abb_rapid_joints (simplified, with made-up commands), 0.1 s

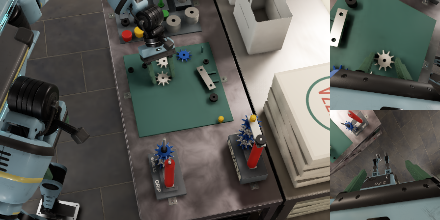R joints 140 33 -71 104 128 -115 84, 336 -145 403, 0 0 -100, 0 -100 0, 110. L joints 115 78 -117 108 -76 42 -35, 464 360 16, 30 -44 -84, -82 -58 1, 57. Torso joints 467. Base. Camera 658 -548 1334, -10 51 -86, 98 21 0
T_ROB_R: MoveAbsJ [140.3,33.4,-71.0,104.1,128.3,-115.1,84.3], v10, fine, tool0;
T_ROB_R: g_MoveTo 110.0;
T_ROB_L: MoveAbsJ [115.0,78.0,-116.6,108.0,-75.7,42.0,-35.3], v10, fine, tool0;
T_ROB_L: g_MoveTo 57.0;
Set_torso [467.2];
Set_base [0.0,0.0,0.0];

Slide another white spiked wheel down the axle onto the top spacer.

T_ROB_L: MoveAbsJ [115.1,78.1,-116.5,108.0,-75.7,42.2,-35.3], v10, fine, tool0;
T_ROB_L: g_MoveTo 47.2;
